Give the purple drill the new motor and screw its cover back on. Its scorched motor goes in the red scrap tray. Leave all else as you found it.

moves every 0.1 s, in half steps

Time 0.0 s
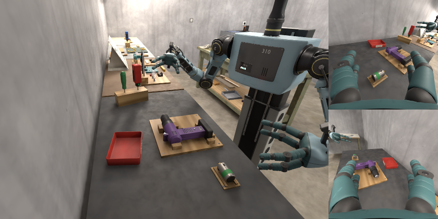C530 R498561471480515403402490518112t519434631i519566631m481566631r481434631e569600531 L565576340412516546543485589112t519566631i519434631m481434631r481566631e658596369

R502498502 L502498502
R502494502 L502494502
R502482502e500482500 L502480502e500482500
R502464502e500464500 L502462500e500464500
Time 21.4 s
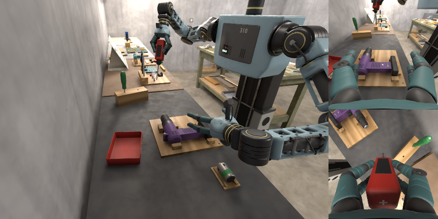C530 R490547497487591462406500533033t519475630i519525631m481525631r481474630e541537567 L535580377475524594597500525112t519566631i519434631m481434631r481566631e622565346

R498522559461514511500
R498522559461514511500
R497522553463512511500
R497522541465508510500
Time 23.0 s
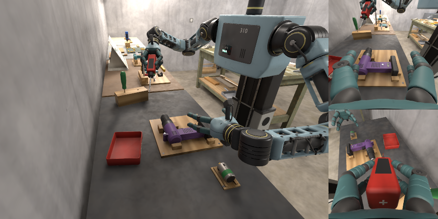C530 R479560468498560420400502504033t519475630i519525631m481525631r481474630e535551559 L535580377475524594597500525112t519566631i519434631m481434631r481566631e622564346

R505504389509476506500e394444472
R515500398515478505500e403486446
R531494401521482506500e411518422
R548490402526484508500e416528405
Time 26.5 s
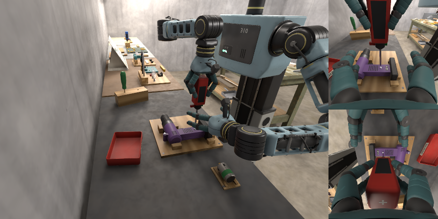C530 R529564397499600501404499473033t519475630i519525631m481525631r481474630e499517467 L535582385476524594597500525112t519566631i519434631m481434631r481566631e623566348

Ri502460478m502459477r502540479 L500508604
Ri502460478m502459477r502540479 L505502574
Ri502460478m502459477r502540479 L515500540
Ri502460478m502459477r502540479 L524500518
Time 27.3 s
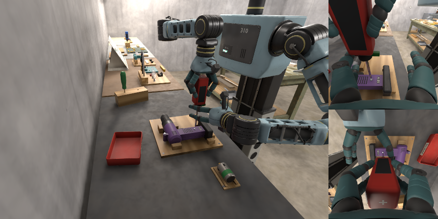C530 R529564397499600501404499473034t519475630i519525631m481525631r481474630e499517467 L539582397476524594597499525112t519566631i519432630m481434631r481566631e629567351

Ri502460478m502459477r502540479 L479500471
Ri502460478m502459477r502540479 L482498454
Ri502460478m502459477r502540479 L494498444
Ri502460478m502459477r502540479 L503498438i500499500
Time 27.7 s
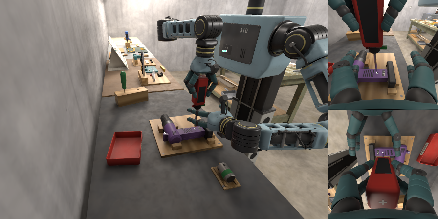C530 R529564397499600501404499473034t519475630i519525631m481525631r481474630e499517467 L536583388476524594597499524112t519566631i519434631m481434631r481566631e625567350

Ri502460478m502459476r502540478 L506498440
Ri502460478m502459476r502540478 L505498460e495488485
Ri502460478m502459477r502540479
Ri502460478m502459477r502540479 L502498498i500501500
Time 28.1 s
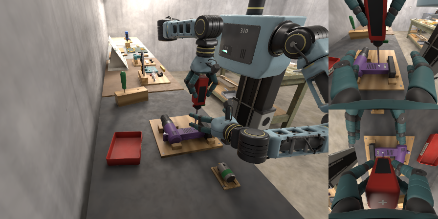C530 R529564397499600501404499473034t519475630i519525631m481525631r481474630e499517467 L537582382476524594597500524112t519566631i519433631m481434631r481566631e625565347

Ri502460478m502459477r502540479
Ri502460478m502459477r502540479
Ri502460478m502459477r502540479
Ri502460478m502459477r502540479
Ri502460478m502459476r502540478
Ri502460478m502459476r502540478
Ri502460479m502459477r502540479 L501498506
Ri502460478m502459477r502540479
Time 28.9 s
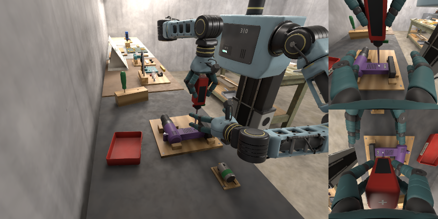C530 R529564397499600501404499473034t519475630i519525631m481525631r481474630e499517467 L537582382476524594597500524112t519566631i519434631m481434631r481566631e625565347

Ri502460478m502459477r502540478 L501500506
Ri502460478m502459476r502540478
Ri502460478m502459476r502540478
Ri502460479m502459477r502540479
Ri502460478m502459477r502540478
R501504504i502460478m502459477r502540478
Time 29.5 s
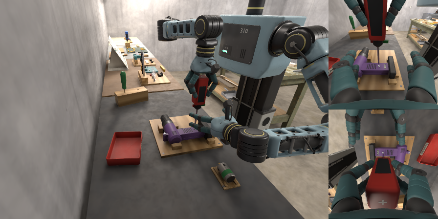C530 R529564397499600501404499473034t519475630i519525631m481525631r481474630e499517467 L537583382476524594597500524112t519566631i519434631m481434631r481566631e625565347

R502516502502498500500i502460478m502459477r502540478
R502526502i502460478m502459476r502540478
R502528502i502460478m502459476r502540478
R501524504i502460478m502459477r502540478
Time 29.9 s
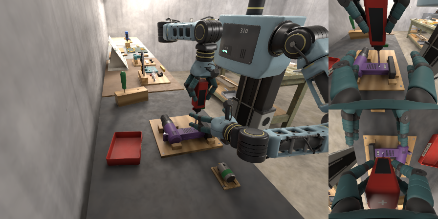C530 R529567397499600502404500472033t519475630i519524630m481525630r481473630e500519466 L537582382476524594597500524112t519566631i519434631m481434631r481566631e625565347

R501520504i502461478m502460477r502540478
Rt500527488i500461479m500461479r500540480
hold
hold
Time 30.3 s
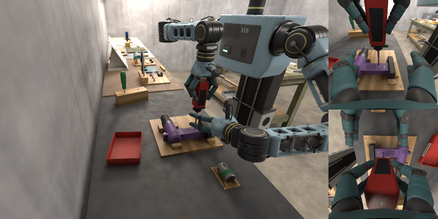C530 R530567397499600501404499472033t519475630i519524630m481524630r481473630e500519466 L537582382476524594597500524112t519566631i519434631m481434631r481566631e624565347

R496516503
R498514502
R499512504
R499510504
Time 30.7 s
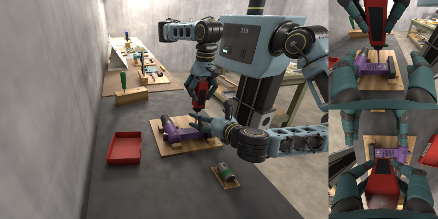C530 R529567397499600502404499472033t519475630i519524630m481524630r481473630e500519466 L537582382476524594597500524112t519566631i519434631m481434631r481566631e624565347

hold
R500508502
hold
hold
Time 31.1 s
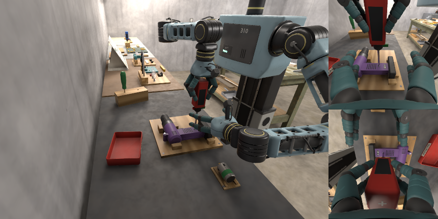C530 R529567397499600502404500472033t519475630i519524630m481524630r481473630e500519466 L537582382476524594597500524112t519566631i519434631m481434631r481566631e624565347

hold
hold
hold
R499508504
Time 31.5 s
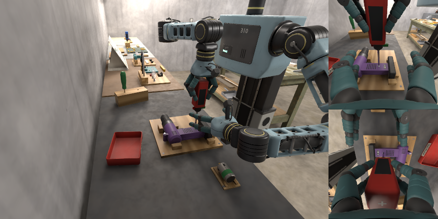C530 R529567397499600502404499472033t519475630i519524630m481524630r481473630e500519466 L537582382476524594597500524112t519566631i519434631m481434631r481566631e624565347

hold
hold
R500510502
hold
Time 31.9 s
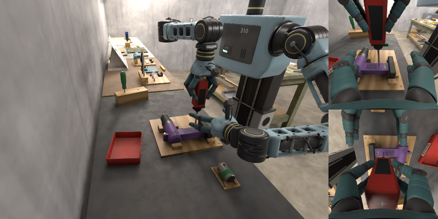C530 R529567397499600501404499472033t519475630i519524630m481524630r481473630e500518466 L537582382476524594597500524112t519566631i519434631m481434631r481566631e624565347

hold
hold
hold
hold
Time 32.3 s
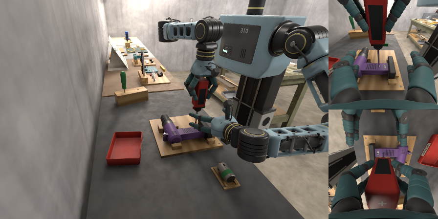C530 R529566397499600501404499472033t519475630i519524630m481524630r481473630e500518466 L537582382476524594597500524112t519566631i519434631m481434631r481566631e624565347

R499510504
hold
hold
R500508502
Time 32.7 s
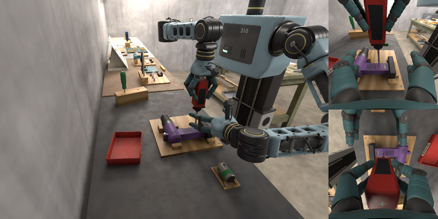C530 R529566397499600501404499472033t519475630i519524630m481524630r481473630e500518466 L537582382476524594597500524112t519566631i519434631m481434631r481566631e624565347

hold
hold
hold
hold
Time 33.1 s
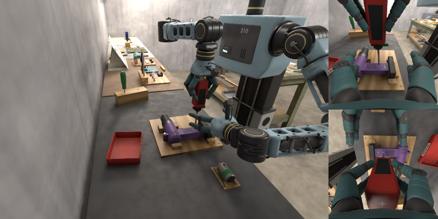C530 R529566397499600502404500472033t519475630i519524630m481524630r481473630e500518466 L537582382476524594597500524112t519566631i519434631m481434631r481566631e624565347

R501510504
hold
hold
hold
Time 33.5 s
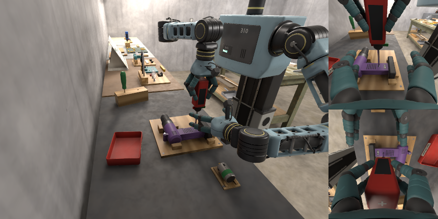C530 R529566397499600501404499472033t519475630i519524630m481524630r481473630e500518466 L537582382476524594597500524112t519566631i519434631m481434631r481566631e624565347

hold
R498492502 L486522513507490507500
R494476501 L472546523516480511500
R462466492 L463562533523472514500
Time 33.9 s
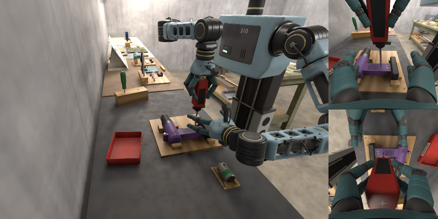C530 R529565397499600502404500472033t519475630i519524630m481524630r481473630e500518466 L534586383471519594596502529112t519566631i519434631m481434631r481566631e625568350

R426466485 L463562535523472514500
R399478479498502498500 L476548525514480510500
R390488475 L488532512
R392496474 L497522505
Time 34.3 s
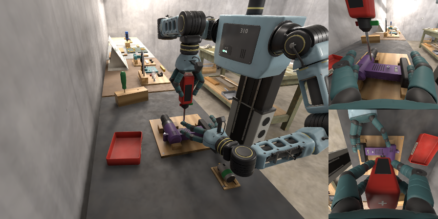C530 R513561393501600501404501473033t519475630i519524630m481524630r481473630e499516467 L529595388458507591591504542112t519566631i519434631m481434631r481566631e624575359

R402502477 L500518502
R426510483 L502512502
R452514490
R477512498
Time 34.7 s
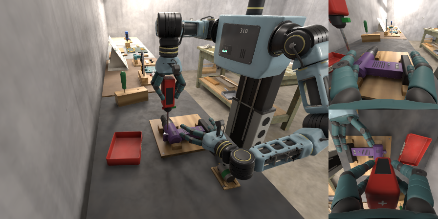C530 R498563389501600501404501473033t519475630i519524630m481524630r481473630e501516465 L529597387458507590591504542112t519566631i519434631m481434631r481566631e624575360

hold
hold
L503500504500500502500
hold
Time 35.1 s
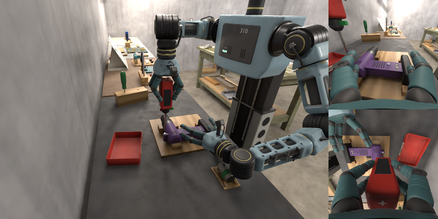C530 R497564389500600501404500473033t519475630i519524630m481524630r481473630e501516465 L529597388458507590591504542112t519566631i519434631m481434631r481566631e624575360

hold
hold
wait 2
R502504502
R502514502502500502500
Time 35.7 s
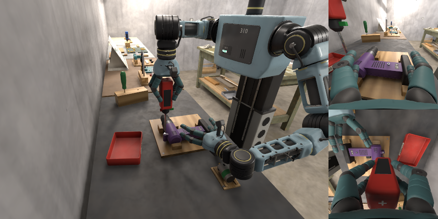C530 R497565388500600501404500473033t519475630i519524630m481524630r481473630e501516465 L529598388458506590591504542112t519566631i519434631m481434631r481566631e624575360

R502520502
R503520504502498502500
R503518504
R503514504
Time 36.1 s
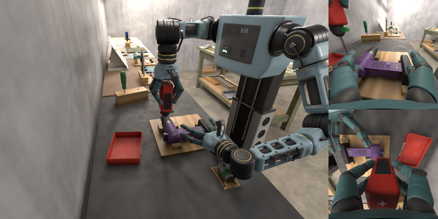C530 R497567388499600502404500472033t519475630i519524630m481524630r481473630e501517464 L529597388458506590591504542112t519566631i519434631m481434631r481566631e624575360

hold
L498500500
hold
hold
